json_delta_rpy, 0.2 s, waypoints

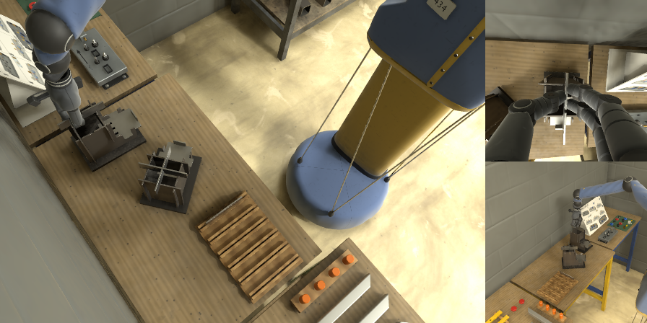R 930 -606 216, 11 -11 -99, -16 -98 9, 0, tips 0 -11 176, 15 9 178, -15 10 178. Base. Camera 1037 78 1187, -34 -24 -91, -70 71 8

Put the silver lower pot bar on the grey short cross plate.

{"arm": {"position": {"x": -1.4, "y": -0.2, "z": -7.0}, "rotation": {"roll": 0.0, "pitch": -0.2, "yaw": 0.0}, "thumb": {"thumb_x": 0.0, "thumb_y": 22.0, "thumb_z": -11.8}, "index": {"index_x": 0.0, "index_y": -19.7, "index_z": -9.8}, "middle": {"middle_x": 0.0, "middle_y": -18.7, "middle_z": -9.3}}}
